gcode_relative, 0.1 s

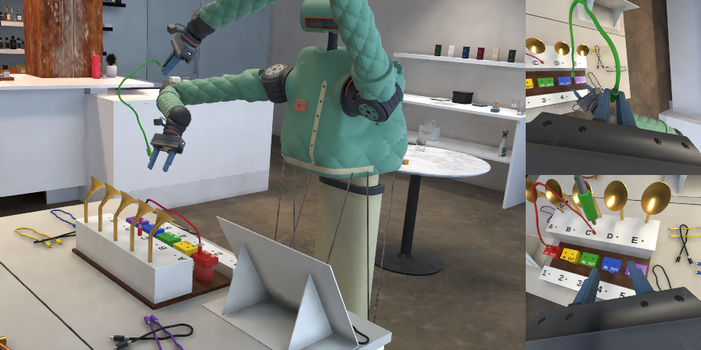R 633 -259 294, 58 28 -76, 43 -90 0, 50. L 620 -244 634, 36 -52 -78, -30 -85 42, 12. Base. Camera 1687 1410 780, -66 -71 -25, -74 67 6

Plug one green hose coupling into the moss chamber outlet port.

T2 G91 G1 X-1.8 Y-3.1 Z-20.4 A0.1 B-1.4 C-0.6 S0.0
